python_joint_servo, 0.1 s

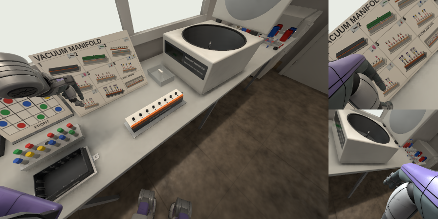R joints 47 76 34 131 89 -108 35, 358 -352 1114, 0 0 -100, 100 0 0, 96, tips 15 -12 123, 21 106 124, 4 106 125, -13 107 122. L joints 124 101 -102 138 47 -76 79, 384 401 911, 0 0 -100, -81 -58 0, 13, tips 15 -27 123, 16 -67 125, 6 -43 74, -10 -40 66. Torso joints 379. Base. Head 12 54. Camera 173 15 1248, 57 12 -81, 21 -98 0
right.servo_j([0.820, 1.330, 0.593, 2.293, 1.551, -1.891, 0.610])
right.gripper.move(0.096)
right.move_thumb(0.015, -0.012, 0.123)
right.move_index(0.021, 0.106, 0.124)
right.move_middle(0.004, 0.106, 0.125)
right.move_ring(-0.013, 0.107, 0.122)
left.servo_j([2.173, 1.765, -1.781, 2.413, 0.823, -1.325, 1.382])
left.gripper.move(0.013)
left.move_thumb(0.015, -0.027, 0.123)
left.move_index(0.016, -0.067, 0.125)
left.move_middle(0.006, -0.043, 0.074)
left.move_ring(-0.010, -0.040, 0.066)
torso.move(0.379)
base.move(0.000, 0.000, 0.000)
head.move(0.208, 0.948)

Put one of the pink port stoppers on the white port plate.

right.servo_j([0.820, 1.332, 0.593, 2.293, 1.551, -1.891, 0.610])
left.servo_j([2.203, 1.991, -1.799, 2.359, 0.878, -1.156, 1.082])
left.gripper.move(0.001)
left.move_thumb(0.015, -0.025, 0.124)
left.move_index(0.015, -0.067, 0.125)
left.move_middle(0.006, -0.043, 0.075)
left.move_ring(-0.011, -0.040, 0.066)
head.move(0.211, 0.947)
